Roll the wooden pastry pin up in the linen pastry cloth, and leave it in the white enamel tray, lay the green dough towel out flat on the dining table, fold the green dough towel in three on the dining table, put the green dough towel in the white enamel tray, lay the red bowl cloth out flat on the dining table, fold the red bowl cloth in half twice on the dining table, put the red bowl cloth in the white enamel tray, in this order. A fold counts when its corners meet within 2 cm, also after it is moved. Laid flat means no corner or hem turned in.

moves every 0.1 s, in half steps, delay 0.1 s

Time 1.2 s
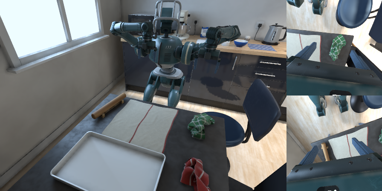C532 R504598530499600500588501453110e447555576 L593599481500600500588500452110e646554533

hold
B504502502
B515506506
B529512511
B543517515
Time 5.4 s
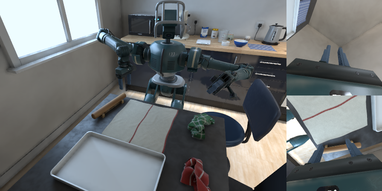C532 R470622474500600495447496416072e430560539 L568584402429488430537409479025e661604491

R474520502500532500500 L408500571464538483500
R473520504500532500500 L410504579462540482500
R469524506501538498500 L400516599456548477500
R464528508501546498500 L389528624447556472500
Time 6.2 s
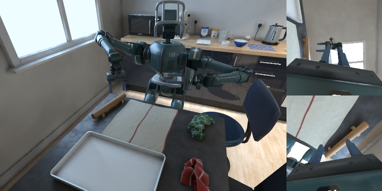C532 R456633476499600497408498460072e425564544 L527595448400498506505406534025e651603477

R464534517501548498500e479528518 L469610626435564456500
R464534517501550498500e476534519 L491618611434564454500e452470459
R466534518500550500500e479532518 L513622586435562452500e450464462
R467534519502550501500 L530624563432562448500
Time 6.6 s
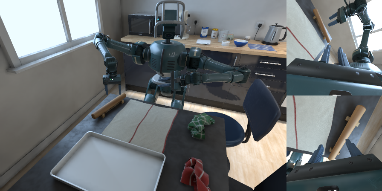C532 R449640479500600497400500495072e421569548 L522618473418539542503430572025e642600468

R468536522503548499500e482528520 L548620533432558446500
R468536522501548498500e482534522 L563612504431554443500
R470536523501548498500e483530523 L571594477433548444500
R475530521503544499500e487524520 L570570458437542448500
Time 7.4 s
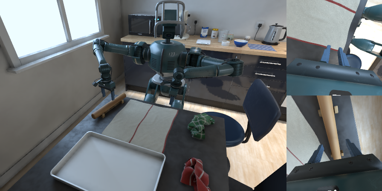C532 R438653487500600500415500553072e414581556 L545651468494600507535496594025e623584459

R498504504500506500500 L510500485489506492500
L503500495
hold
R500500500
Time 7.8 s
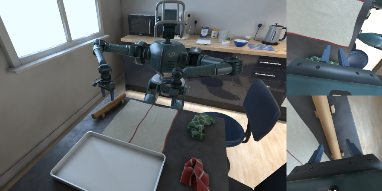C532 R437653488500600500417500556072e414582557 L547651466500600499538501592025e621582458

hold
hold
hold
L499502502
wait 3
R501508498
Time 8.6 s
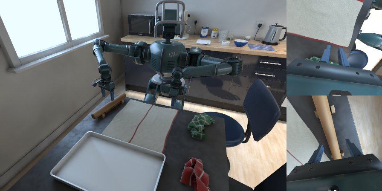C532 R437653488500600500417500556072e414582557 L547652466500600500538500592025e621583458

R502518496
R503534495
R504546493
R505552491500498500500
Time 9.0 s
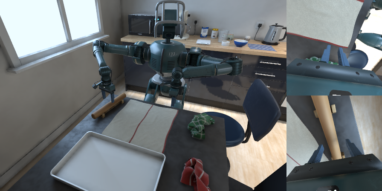C532 R438658487500600500417500556072e414583555 L547652466500600500538500592025e621583458

R504552493
R501538494500498500500
R502524496
R502510496
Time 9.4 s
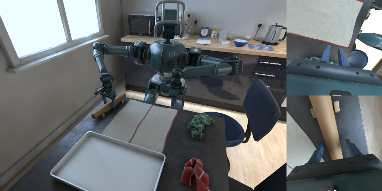C532 R438668485500600500417500555072e414587551 L547652466500600500538500592025e621583458

hold
hold
R500500500500500500460
R500500500500500500460
R500500500500500500460
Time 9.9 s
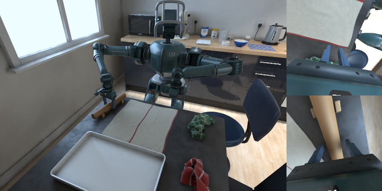C532 R439668485500600500417500555071e414587551 L547652466500600500538500592025e621583458

R500500500500500500460
R499500502500500500460
R499500502500500500460
R500500500500500500490
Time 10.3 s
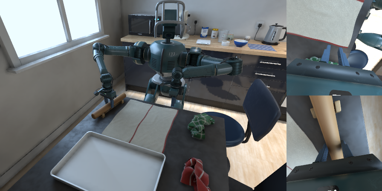C532 R439668485500600500417500555041e414587551 L547652466500600500538500592025e621583458

R500500500500500500490
R500500500500500500490
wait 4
R500492500
R500480500
R504462497500498500500 L502500501
R511452497500492500500 L501500503
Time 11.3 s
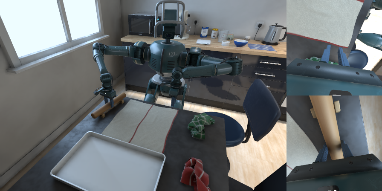C532 R438667485500600500417500555041e414587551 L547652466500600500538500592025e621583458

R528454494500480500500e506474497 L501502507
R547468493500466500500 L501504512
R567486488500452500500 L503506515
R582498487500442500500 L504506518
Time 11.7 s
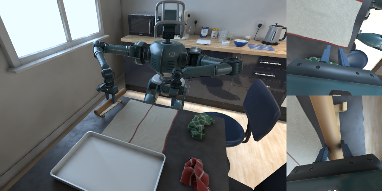C532 R444659484500600500410500543041e415583550 L547652467500600500538500592025e621583458

R587504485500436500500 L504506518
R589506486500436500500 L503506520
R586506487501438498500e531494442 L503506520
R586508487501438498500 L503506520
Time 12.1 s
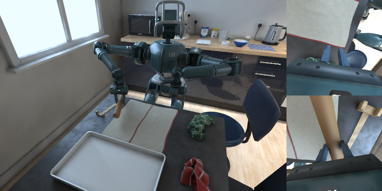C532 R461659482499600500400499500041e420582539 L548653471500600500538500592025e621583458

R587506485500438500500 L503506520
R587506485500436500500 L501506519
R586506487500436500500 L503506520
R586506487499438497500 L504506518
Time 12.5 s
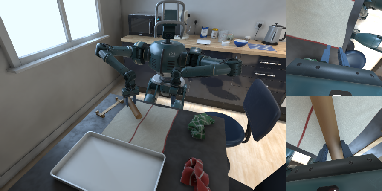C532 R479661479499600500411499455041e428582526 L549654475500600500538500592025e620584458

R588506488501438498500e552504444 L503506520
R584506486500438500500e556504446 L501506519
R575510488500444500500e552508453 L502506517
R564516491498454499500 L501506514
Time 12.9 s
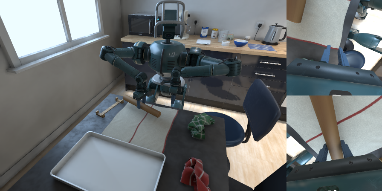C532 R495663476500600501436500424041e438583515 L549656479500600500538501592025e619584457

R541524495498470499500 L502504510
R522532498500484500500
R507536499
R503534499
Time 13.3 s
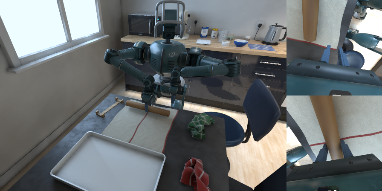C532 R507668475500600500461500408041e445587508 L550657481500600500538500592025e619584457

R500524500
R498518499
R496520498
hold
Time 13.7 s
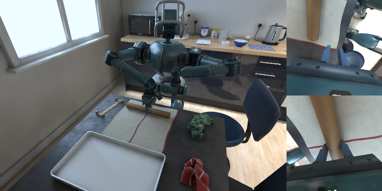C532 R508671475500600500462500408041e446589508 L550656481500600500538501592025e619584457

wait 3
L499500497
L497500496
hold
L499500497
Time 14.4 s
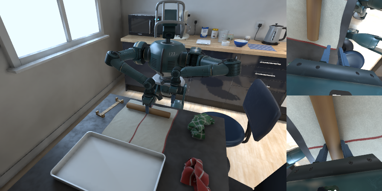C532 R508672475500600500462500408041e446589507 L550657481500600500538501592025e619584457

hold
R495520497499500502521
hold
hold
hold
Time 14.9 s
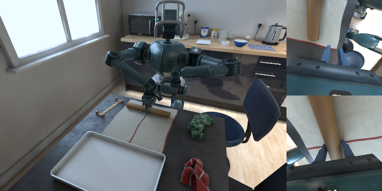C532 R507674475499600500462500407050e447590507 L550657481500600500538500592025e619584457

hold
hold
hold
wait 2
R500490500
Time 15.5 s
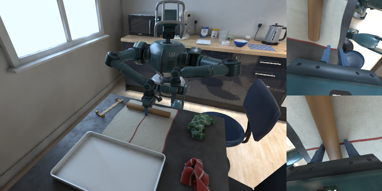C532 R507674475499600500462500408062e447590507 L549656481500600500538500592025e619584457

R500478500
R500460500
R497446505501500498463
R491446518 L496504503
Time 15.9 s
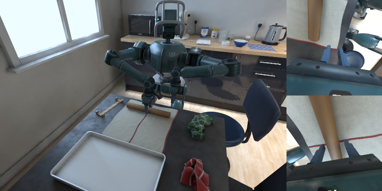C532 R507668475499600500462500408061e446588508 L550657481500600500538500592025e619584457

R483458536 L490508506
R472478557 L486512509
R462494575e454482544 L483514511e472498492
R456506583e450486551 L480516512
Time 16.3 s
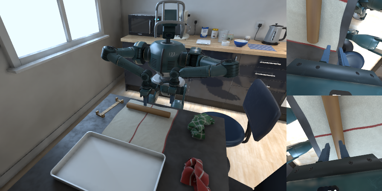C532 R502661484500600500462500407025e440583514 L548658482500600500538500592025e616585456

R455508585 L478516511
R459508582 L481516510
R463506573 L484514509
R472504553 L487510507
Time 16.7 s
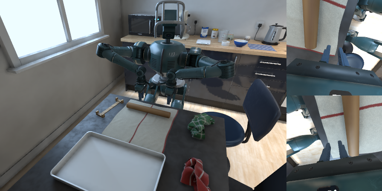C532 R494662501500600500462500407025e429581525 L543662485500600500538500592025e610585454

R482504534 L491506504
R492502516
hold
hold
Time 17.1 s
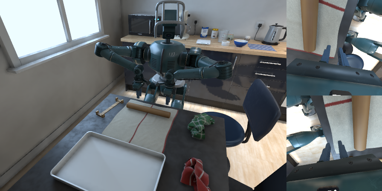C532 R490663507500600500462500407025e424581531 L542663485500600500538500592025e607586454

hold
hold
hold
L501500503
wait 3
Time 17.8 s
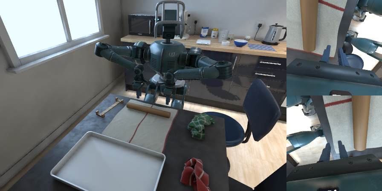C532 R490663507500600500462500407025e424581531 L542663486500600500538500592025e607586454

R500512500 L502512501
R500524500 L502524501
R498542499 L501542503
R498552499 L501552503
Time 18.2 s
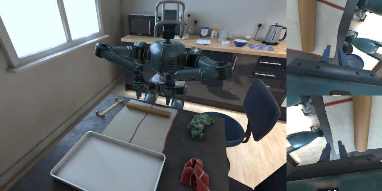C532 R490665507500600500462500407025e425583530 L542665486500600500538500592025e606588453

R500552500 L503552504
R500542500e505518487 L501542503
R499528502 L499528502500500500500
R499522502 L500516500
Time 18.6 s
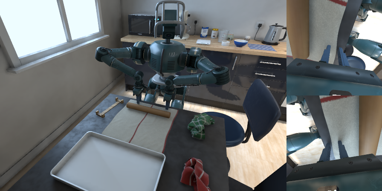C532 R490674507500600500462500407024e425588527 L542675487500600500538500592025e604594452

L501514498
R499522502
hold
hold
R496514498505500498492 L498510495503500499492
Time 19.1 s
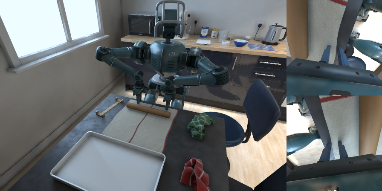C532 R490674507499600498462498408025e426588527 L542675487499600499538501592025e604594452

R497506494505500498484 L498504492504500497485
R496504495 L497504489e496492500
R496504495504500500494 L498504492501500498493e496494500
R495504493 L498504492500500500495
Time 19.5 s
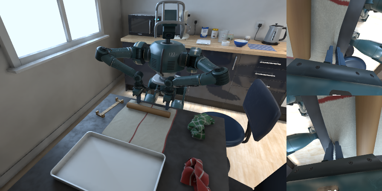C532 R490674505500600499462499407008e425588527 L542675485500600500538500592010e604594452

R495504493 L498504492
R496502495 L499502493
R496500498 L500500496
R496496498 L501496498
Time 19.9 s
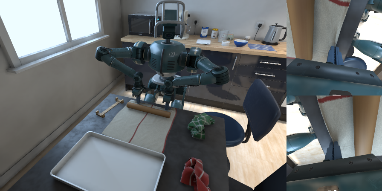C532 R489674504500600500462500407003e426588527 L541675484499600500538500592003e604593452

R498494499 L503492499
hold
R499498502
hold
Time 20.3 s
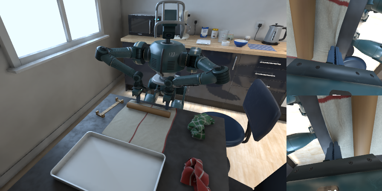C532 R489673504500600500462500407003e425587528 L541674484499600500538500592003e604593452

hold
R498492499 L501492498
R498482499 L500482496
R497466496 L498466492
R497454489 L494454486
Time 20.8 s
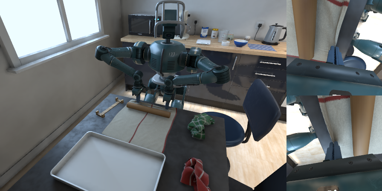C532 R489671504500600500462500408003e425586528 L541672483500600500538500592003e605592453

R490448476500500500500 L489448474
R485448465 L487446461
R480454453 L481454451
R477464445e504482502 L478466443
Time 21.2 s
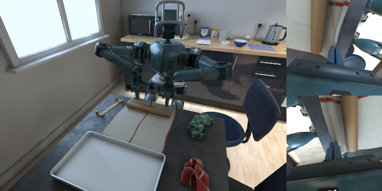C532 R487661499500600500462500408003e424581531 L539662478500600500538500592003e607586454

R473480436e505490496 L475480437
R472494433e507502488 L474492434
R470508432e510510481 L472506433
R472518438 L473516436500500500500
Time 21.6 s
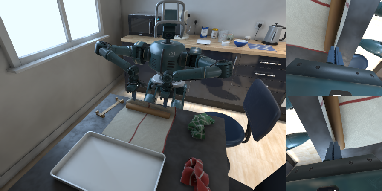C532 R482656487500600500462501408002e425580531 L534657466500600500538500592003e606585454

R474528443 L477528440e478512495
R477536449497500501500 L480536448
R482540461 L484540462
R488540476 L491540475
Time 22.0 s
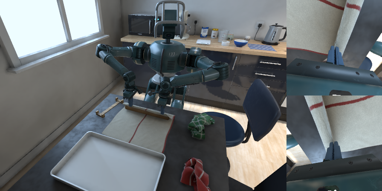C532 R477661474500600501462501408002e428583526 L529662453500600500538500592003e601588453

R495532488 L496532486
R497522494499500502509 L499522493500500500510
R496512495 L498512495
R496506491500500500521 L496508491500500500519
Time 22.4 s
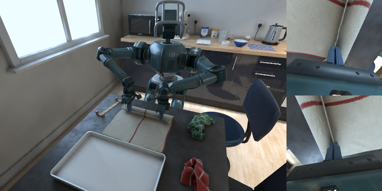C532 R475668471500600500462500408002e429587523 L527668450500600500538500592005e599591452

R496500486 L493502487
R496498486 L493498487
R497490489 L496488491
R498480495 L498478495
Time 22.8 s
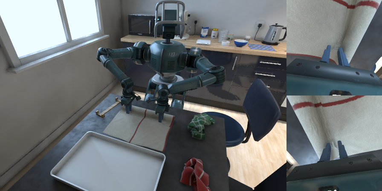C532 R474668468500600500462500408023e429588523 L526669447500600500538500592024e598592452

R500464500500504500500 L500464500500496500500
R502454505500512500520 L502456505500488500520
R509460514500526500500 L505460516500474500500
R514474525500538500500e499474511 L508474527500462500500
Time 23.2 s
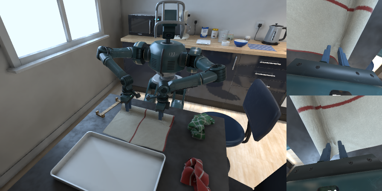C532 R474662468500600500459500409028e429585524 L526663447500600500535500594024e599589452

R518488534500550500500 L512488538500452500500
R520496540500556500500 L514496542500444500500
R520500543500558500500 L515500544500440500500e512484504
R521500541500558500500 L515502544500442500500
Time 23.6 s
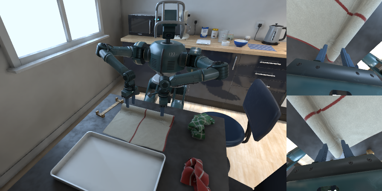C532 R478658475500600500431500427043e428581526 L528659454500600500503500600044e601586453

R521500538500556500500 L513500543500444500500
R520500535501550498500 L512500538500450500500
R514500525501538498500 L508500527502464501500
R508500515500524500500 L507502517502476501500
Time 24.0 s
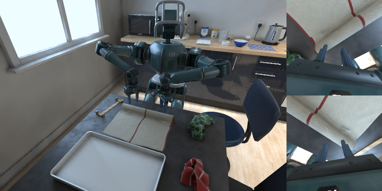C532 R482658483500600500409500459043e427579528 L531659463500600499464500593044e603584454

R503500506502510501500
L501500503501496498500
R502500501500500500500
hold
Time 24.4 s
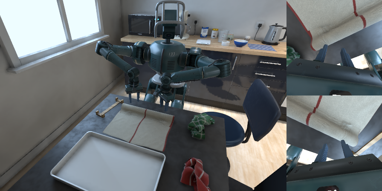C532 R483658485500600500405500470043e427578528 L532659465500600500454500589044e604584454

R500500500
R498502499 L500502500
R497512496 L499514497
R498526495 L499526493
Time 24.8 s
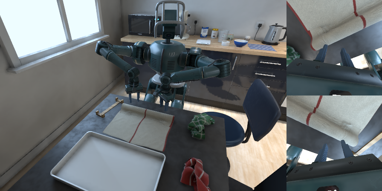C532 R483658485500600500405500469043e427578528 L532659465500600500454500589044e603584454

R498534495 L499532493
R498534495e507510488 L497532494
R493522483 L493522483
R488512471 L487510468
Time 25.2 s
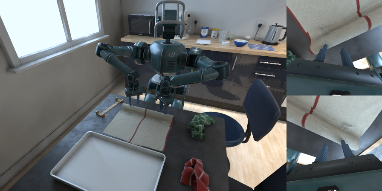C532 R482664484500600500405500470044e428581526 L531665464500600500454500589044e602587453

R482512457 L482512457
R480512453 L482510452
R480512453 L481510451e483506498
R479512450 L482510449
